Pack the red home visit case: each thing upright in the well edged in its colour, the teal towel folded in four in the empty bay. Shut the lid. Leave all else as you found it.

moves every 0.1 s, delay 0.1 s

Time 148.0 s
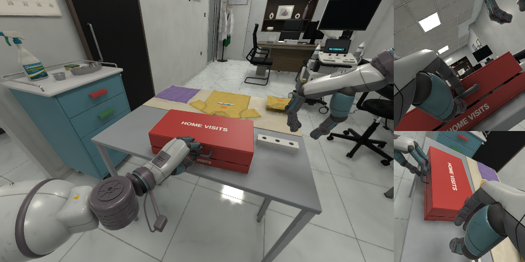C535 R572557336500600500428500570027t521534653i530581654m506581654e674535248 L498591341544563564464577447004t522450652i530421654m505430655e354572260 E494536

Lm501508496
hold
hold
L501501499499500501500i500507498m500505498
L500498499498500502500i500501500m500501500
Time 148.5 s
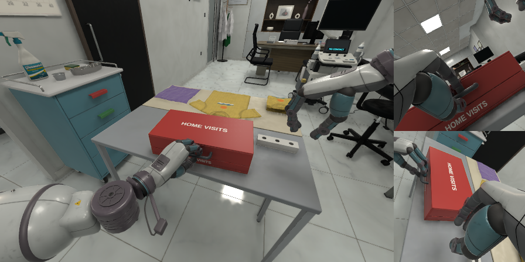C535 R572557336500600500428500570027t521534653i530581654m506581654e674535248 L498592341544562565465578449003t522448651i530419656m505430655e354575258 E494536

L500496499t500501500i500499500m500499500
L499493497498500502500
L496489494496500503500t500501500i500499500m500499499
L492484491493500506500i500498500m500500499
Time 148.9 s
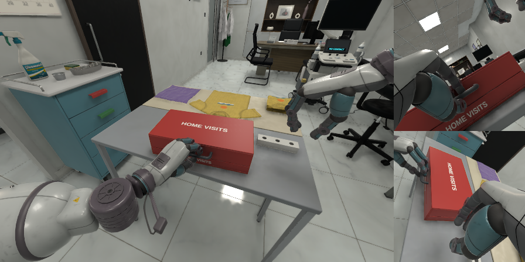C535 R572557336500600500428500570027t521534653i530581654m506581654e674535247 L498591340543564563464577447007t522450652i530418656m505427657e354573259 E494536

L492478491490500508500t500503500i500496500m500499499e493460507
L494472493487500510500t500510501i500494500m500492499e496455512
L498468496485500511500t500515501i500493499m500488499e502455518
L500465500485500511500t500516501i500494499m501489499e507459521
